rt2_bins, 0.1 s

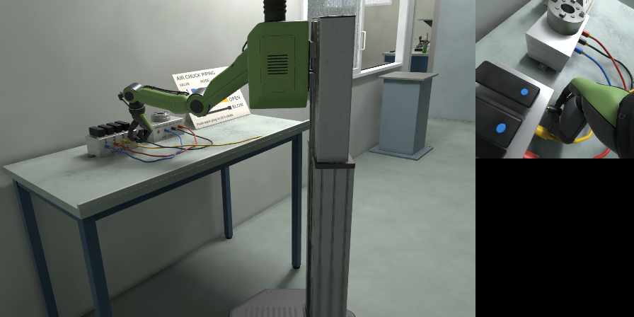R 645 -348 892, 41 28 -87, -54 -69 -48, 0, tips 17 36 105, 18 57 108, 7 44 63, -10 42 56. Base. Camera 57 1187 1343, 9 -94 -32, -100 -8 -4

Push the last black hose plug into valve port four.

0 129 128 128 129 127 128 255 128 128 128 128 128 128 128 128 128 128 128 128 128 128 128
